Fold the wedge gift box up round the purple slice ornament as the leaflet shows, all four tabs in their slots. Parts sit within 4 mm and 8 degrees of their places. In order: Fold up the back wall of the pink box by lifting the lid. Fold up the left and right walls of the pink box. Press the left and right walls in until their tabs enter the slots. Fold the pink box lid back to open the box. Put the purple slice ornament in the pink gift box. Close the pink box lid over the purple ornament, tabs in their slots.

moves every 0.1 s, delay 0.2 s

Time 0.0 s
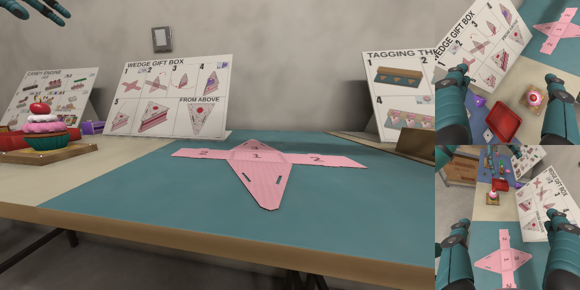C515 R502443299427556539526470592126t500425646i512574647m488574647e601460284 L425458326559562552535538414126t500575645i512426647m488426647e367481257 E511514

hold
R500497500 L500497500
R500489499e501488497 L500489499e502495505
R500480498501500500500e502478495 L500480498501500500500e504488507
R500474498e501473494 L500474499e503481505
R500473499e500473494 L500473499e502477504
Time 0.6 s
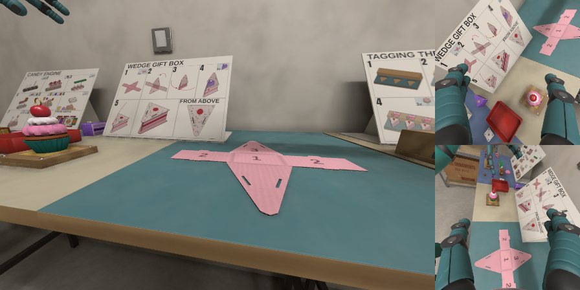C515 R502442298427555539526470592126t500425646i512574647m488574647e601460283 L425457325559562552535538415126t500575645i512426647m488426647e367482258 E511514

R500477500500500500500e501476494 L499476500500500500500e502478502
R500481500e502480493 L500480500e501481500
R500484501e502483493 L500485501e501483498
R500492502499500500500e504489492 L500493502499500500500e501488497
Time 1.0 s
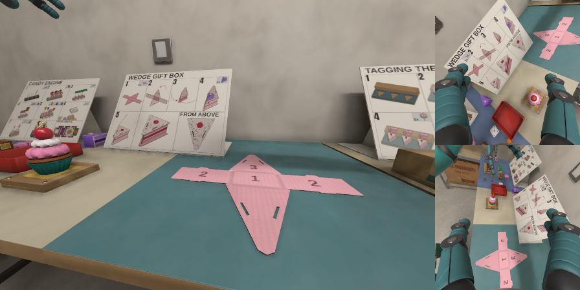C515 R502441297427555540526469591126t500425646i512574647m488574647e601458279 L424456324559562552535539415126t500575645i512426647m488426647e368483259 E511514

R500500503 L500501502e501496497
Le501501500
hold
R500498499500500500500 L500498500
